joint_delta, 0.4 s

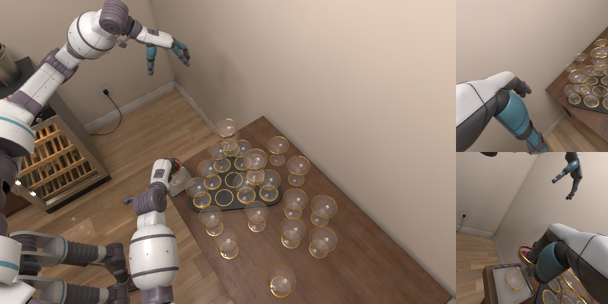R joints 65 34 -73 126 -148 42 -156, 494 167 117, 16 40 -90, 37 83 43, 0, tips 23 43 153, 34 61 154, 6 66 154. L joints 62 71 -13 118 70 -91 31, 620 445 406, 0 0 -100, -100 0 0, 119, tips 21 13 152, 30 -130 154, 6 -130 154. Torso joints 495. Camera 645 -530 1123, 8 58 -81, 95 -29 -11

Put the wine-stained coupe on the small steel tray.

R499499493482519488497500t504527489i494483491m500492496
